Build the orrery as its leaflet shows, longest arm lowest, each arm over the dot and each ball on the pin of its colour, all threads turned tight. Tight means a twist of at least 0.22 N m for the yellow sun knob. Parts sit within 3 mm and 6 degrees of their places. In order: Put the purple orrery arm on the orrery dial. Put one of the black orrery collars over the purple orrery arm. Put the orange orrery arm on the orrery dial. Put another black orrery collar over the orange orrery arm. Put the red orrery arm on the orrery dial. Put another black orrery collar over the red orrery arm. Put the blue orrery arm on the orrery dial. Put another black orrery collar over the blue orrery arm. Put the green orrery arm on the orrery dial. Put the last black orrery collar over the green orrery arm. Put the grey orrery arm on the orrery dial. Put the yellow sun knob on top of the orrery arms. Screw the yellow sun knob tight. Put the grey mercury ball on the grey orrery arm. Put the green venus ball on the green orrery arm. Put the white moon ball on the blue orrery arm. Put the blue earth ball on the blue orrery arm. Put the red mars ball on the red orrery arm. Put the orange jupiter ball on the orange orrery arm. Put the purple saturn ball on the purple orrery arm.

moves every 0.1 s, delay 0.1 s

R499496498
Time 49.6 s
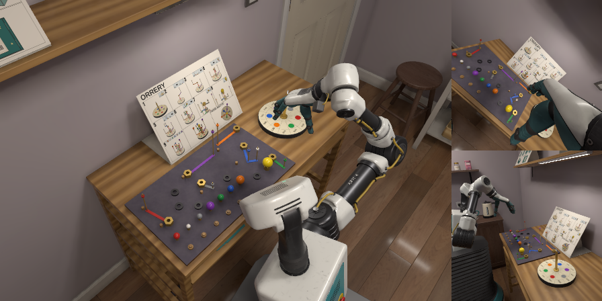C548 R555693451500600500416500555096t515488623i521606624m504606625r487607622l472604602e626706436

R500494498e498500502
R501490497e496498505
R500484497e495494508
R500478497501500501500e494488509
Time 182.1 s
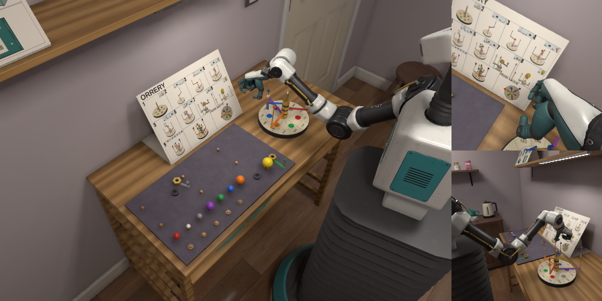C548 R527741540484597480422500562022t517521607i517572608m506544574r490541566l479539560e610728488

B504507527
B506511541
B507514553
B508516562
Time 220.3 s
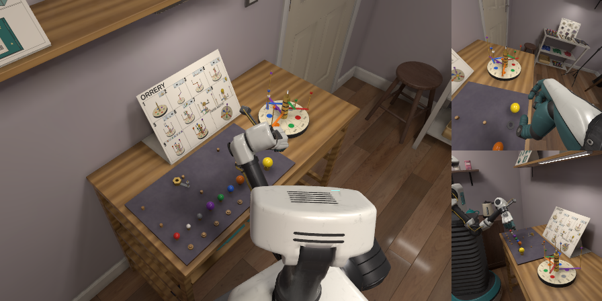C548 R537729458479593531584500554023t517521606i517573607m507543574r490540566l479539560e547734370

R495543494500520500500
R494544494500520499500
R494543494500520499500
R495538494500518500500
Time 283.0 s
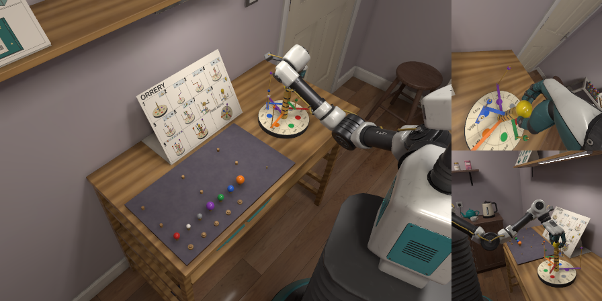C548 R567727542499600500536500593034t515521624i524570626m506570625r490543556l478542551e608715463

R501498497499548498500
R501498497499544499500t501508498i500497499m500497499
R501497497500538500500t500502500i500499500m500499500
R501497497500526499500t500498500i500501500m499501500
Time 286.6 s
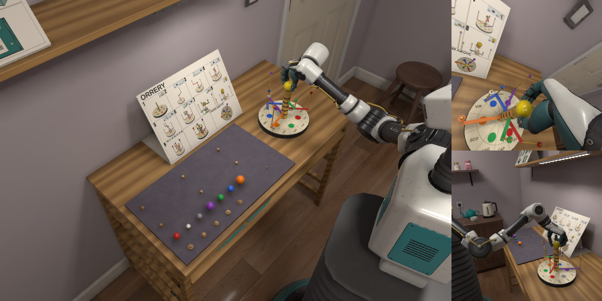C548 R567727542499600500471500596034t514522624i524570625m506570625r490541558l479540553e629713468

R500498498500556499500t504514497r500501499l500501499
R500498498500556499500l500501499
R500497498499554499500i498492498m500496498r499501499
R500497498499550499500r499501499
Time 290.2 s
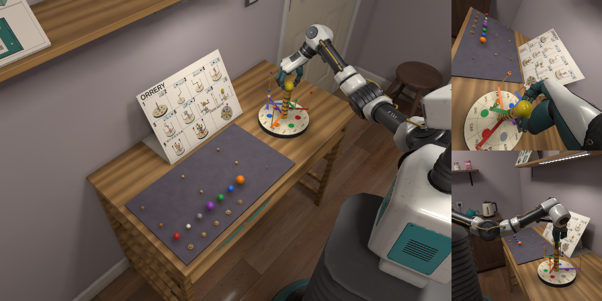C548 R567727541500600500402500482033t515521624i524569625m506570625r490540561l479540555e619694477

R501498499500542500500t501520495r500501497l500501498
R500497498500544500500t501519496i499492499m500492498l500501498
R500498498500545500500t501518496r500501498l500501498
R500498498500546501500t501517496i499493499m499493498r500501498l500501498
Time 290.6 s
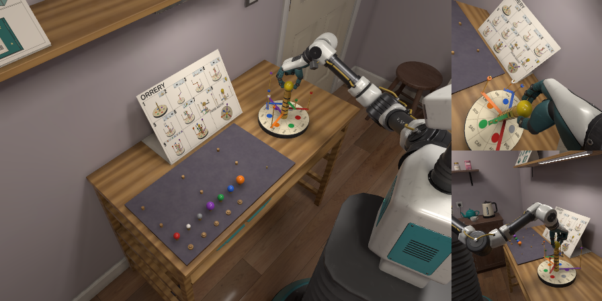C548 R567727541501600500408501540033t515522624i524570625m507570625r490541558l478540553e636702475

R500498498501549500500t502516497
R500498499500553500500t502513498i499495499m500495499r500501499l500501499
R500498499500554500500t502512498r499502499
R501498499500555499500t501511498i499496499
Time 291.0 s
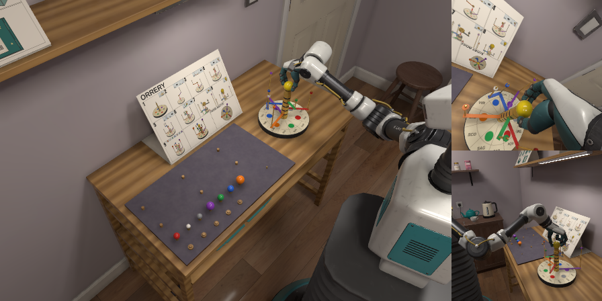C548 R567727542499600500455500589034t515521625i524570626m506570625r490542556l478542551e634711470

R501498498499556499500t501510498m500496499
R501498498499555499500
R501498498499555499500
R501498497500553498500
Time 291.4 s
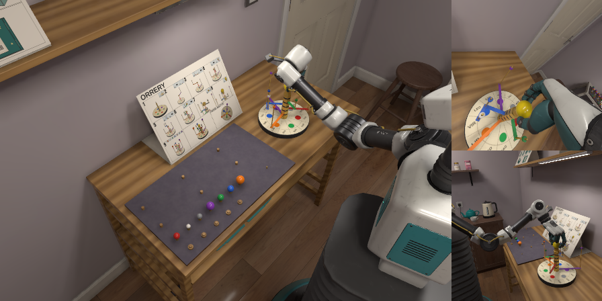C548 R567727542499600500530500595034t515521625i524570625m507570625r490543556l478542551e610716463

R500498497500550498500t502512498
R500498497500545499500t501510498
R501497497500539500500t500504500i500499500m500499500
R501497497500531500500t500499500i500501500m500501500
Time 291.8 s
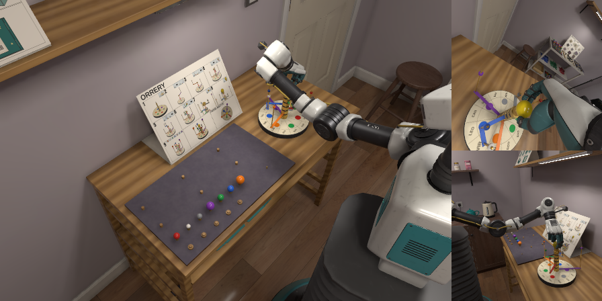C548 R567727542500600500584500555034t515521625i524570625m507571625r490543556l478542551e590703462

R501498497500509500500t500496500i500503500m500503500
R501498497500486500500t500496500i500504500m500504500
R501499498500469500500
R501498499500461500500i500502500
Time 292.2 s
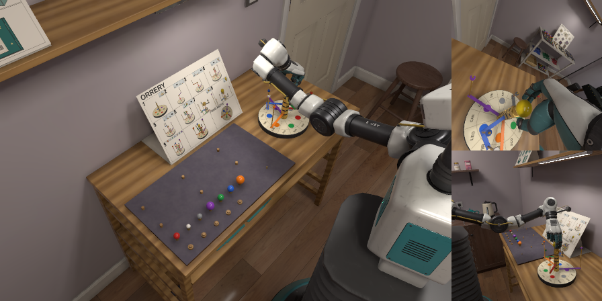C548 R567727541500600500586500552042t515517625i524574626m507574626r490543556l478542551e586698462

R501498499500457500500t500501500r500499502l500499501
R500498499500451500500r500498506l501498505
R500498499500448500500r500498504l500498504
R500498499500445500500r500499507l501498506
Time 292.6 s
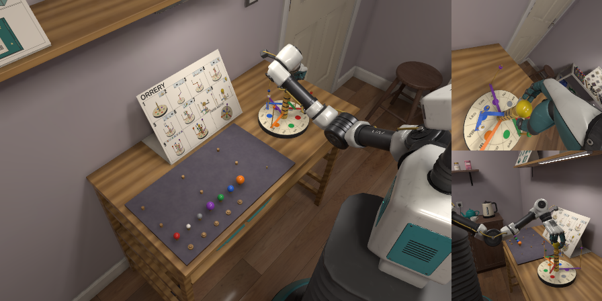C548 R567727541501600500538500593043t515517625i524575626m507575626r490541559l478540554e601713462

R500498499500445501500r500499505
R500497499500445501500r500499505l501500504
R500497498499446501500r500500502
R499497498499446501500
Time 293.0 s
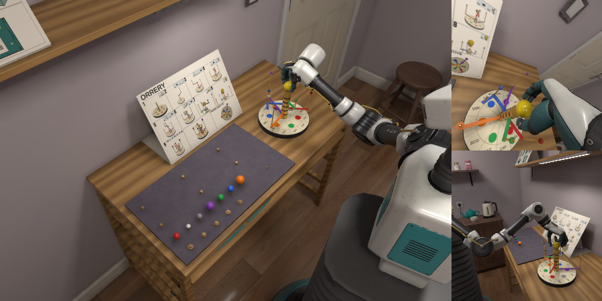C548 R567727542501600501462500592043t515518625i524575626m507575626r490540565l479539559e625715467

R499498498499449501500
R500497499499451502500
R500497500499453502500
R500497500500455501500
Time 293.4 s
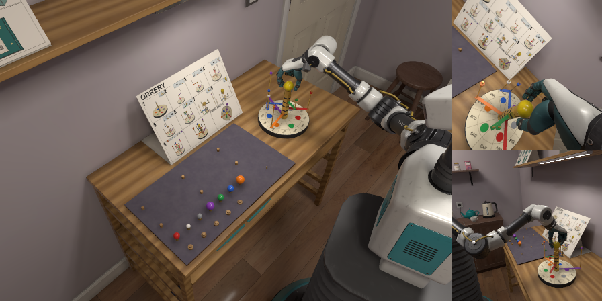C548 R567727541501600500411501545043t515518625i524575626m507575626r490540566l479539559e638705473

R500498499500456501500
R500498499500459501500t500506500i500494500m500494500
R500498498500465501500
R500497497500474500500t500506500
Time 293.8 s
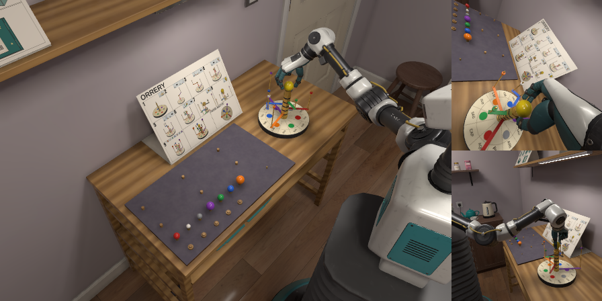C548 R567728542500600500401500487038t515520625i524572626m507572626r490540566l479539559e625698477

R500497497500495500500t500506499m500499499
R501498497500516499500t501514497i499496499m500496498r500500497l500500498
R502498498501532499500t501517496i499495499m499496498l501500497
R501498498501539500500t502513497i499496498r500500497
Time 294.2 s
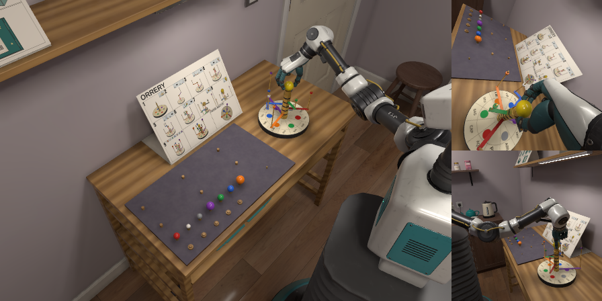C548 R567728542501600500401501488034t514521625i524571626m507571625r490541564l479539558e621695477

R500497497500543501500t502514497i499492498m500492498r500500497l501501498
R500497498500545501500t502513497m500493498l501500498
R499497498500546500500t503516497i499491499m500491498r500500497l500500498
R500497498500548500500l500500498
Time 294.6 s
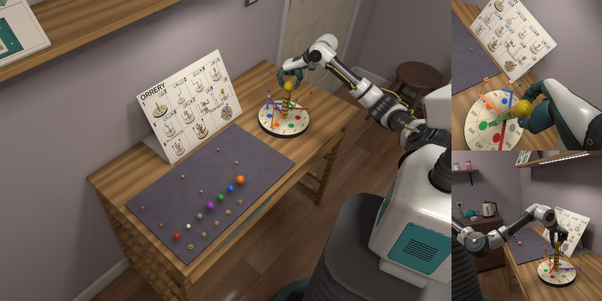C548 R567728542500600500412500547034t514522624i524570625m506570625r490540561l479540555e638703474

R500497498500551500500m500492498r500501497l500500498
R500498498500553500500t503514497i499494498m500494498l500501498
R500498498500555499500t503511498i499495499m500495499r500501497l500501498
R500497498500556499500t503508499i499496499m500497499r500501498
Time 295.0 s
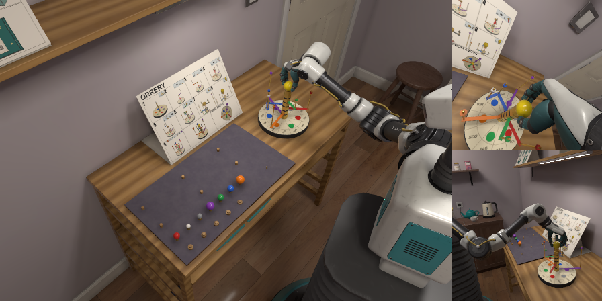C548 R567728542499600500463500593034t514522625i524570625m506570625r490541558l478540553e632712469

R500497498500556499500r500501499
R500498498500556499500t502507499i499496499r500501501l500500501
R500498498500555499500
R500497497500551498500r500500502
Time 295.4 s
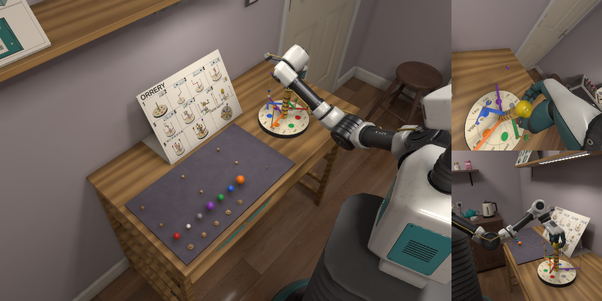C548 R567728542499600500540500592035t514521625i524570625m506570625r490542557l478541552e607715462

R500497497499547498500t503509498l501500501
R500497497499543499500t502505499i500498499m500498499r500500501
R500497497500537499500t500501500i500499500m500499500r500500499l500500499
R500497497500521499500t500498500i500502500m500502500l499500499
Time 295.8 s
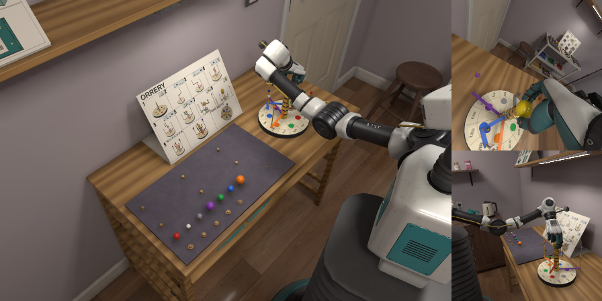C548 R567728541500600500587500550035t514520625i524570625m506570625r490542559l479541553e589702462

R500497497500497500500t500496500i500504500m500504500
R500498497499477500500t501496500i500504500m500504500
R501498498499465500500i500503500
R501497499500460500500r500500502l501500502
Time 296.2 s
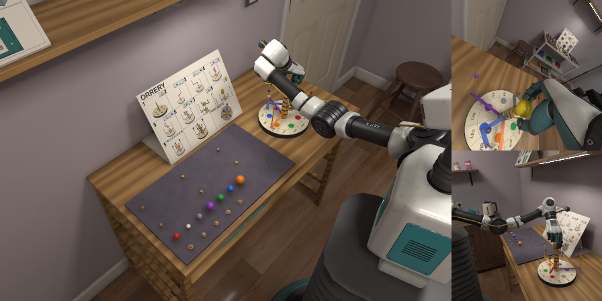C548 R567728541500600500582500557043t514517625i524574625m506574625r490542558l477541552e588701462

R501498499500454500500t501501500r500498503
R501498498500449500500r500497504l501498503
R501498498500446500500t500502500r500498504l501498503
R500498499500445500500r500500502l500500502
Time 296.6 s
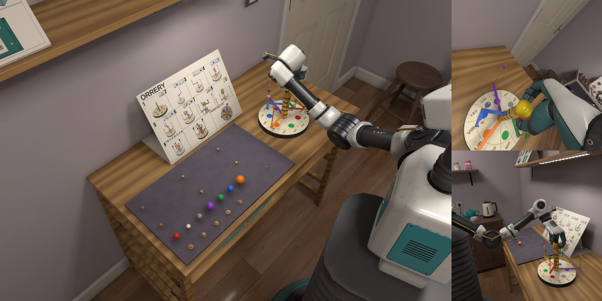C548 R567728541501600500529500596044t515517625i524575625m506575626r490539561l478540555e603714462

R499498499500445501500t500501500r500500502l500500502
R499497498500446501500r500500502l500500502
R500497498500446501500
R500497498499447501500l500500502
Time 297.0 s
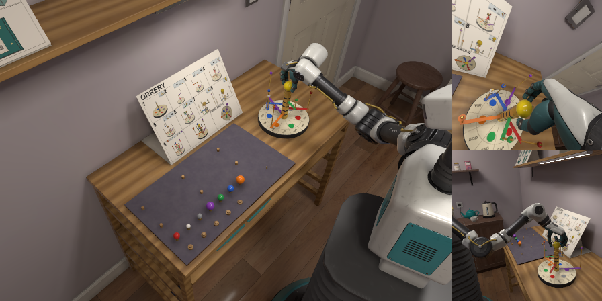C548 R567728541502600501454500589043t515518625i524575625m506575626r490539564l478539558e628714468

R500497499499450501500r500501501
R500497500499453502500
R500497500499454502500r500501501
R500497500499455501500l501500500
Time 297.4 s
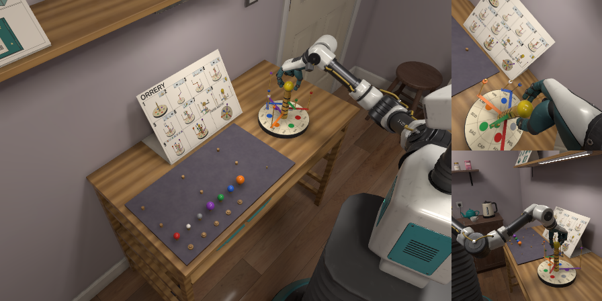C548 R567728541501600500407501538043t515518625i524575625m506575626r490540565l478539559e638704474

R500498499500457500500t500504500i500496500m500496500
R499498498500461501500t500506500i500495500m500495500
R500498497500467501500i500495500m500495500
R500497496500478500500t500503499i499500500m500499499
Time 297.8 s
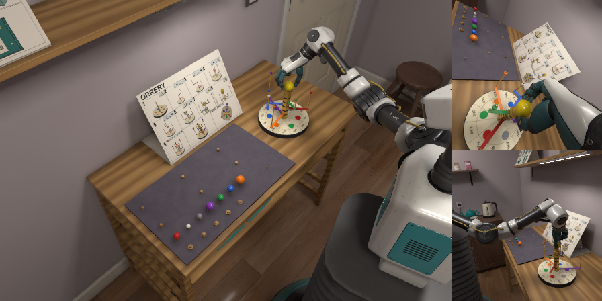C548 R567728542500600500402500482037t515520625i524572625m506571626r490540566l479539559e623696477

R500497496500489499500t500511497i499497499m500497498r500500498l500500498
Rt501519495i499494498m500494497r500500497
R500497498501500500500t501521495i499492498m500492498l500500497
R500497497t501521495i499492498m500491498r500500497
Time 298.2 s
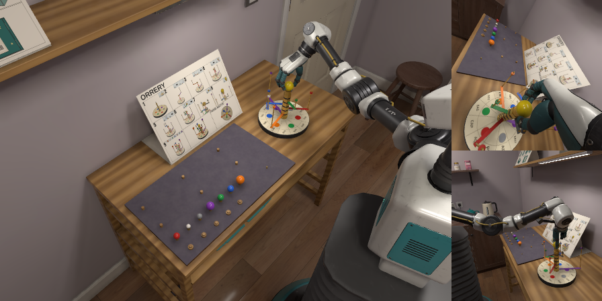C548 R567728541500600499406500467034t516521624i523570625m506570624r490540564l479539558e613689478

Rr500500497l501501498
Rl501501498
R500497498500503500500r500500497l501501498
R500497498500513500500l500500498
